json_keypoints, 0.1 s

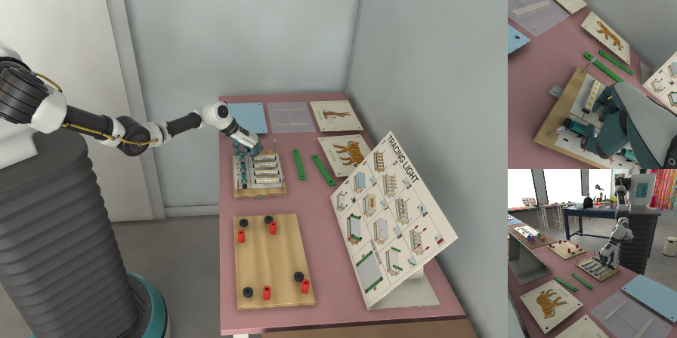R 642 -245 33, 0 0 -100, 74 -68 0, 11, tips 17 28 106, 18 65 108, 6 43 73, -10 40 64, -21 39 56. Base. Camera -157 -1098 906, 55 56 -62, 72 -69 1
{"arm": {"points": [642.1, -245.9, 153.3, 630.3, -234.8, 33.3, 653.5, -256.1, 33.2], "thumb": [17.5, 27.9, 106.3], "index": [18.0, 65.5, 107.7], "middle": [6.2, 43.2, 72.6], "ring": [-9.8, 40.5, 63.6], "little": [-21.3, 39.2, 56.0]}, "base": [0.0, 0.0, 0.000]}

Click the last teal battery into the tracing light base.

{"arm": {"points": [642.5, -245.2, 143.8, 630.3, -234.6, 23.8, 653.2, -255.7, 23.7], "thumb": [17.7, 27.9, 106.2], "index": [18.2, 65.7, 107.6], "middle": [6.3, 43.3, 73.0], "ring": [-9.8, 40.5, 65.2], "little": [-21.3, 39.6, 59.0]}, "base": [0.0, -0.1, 0.000]}
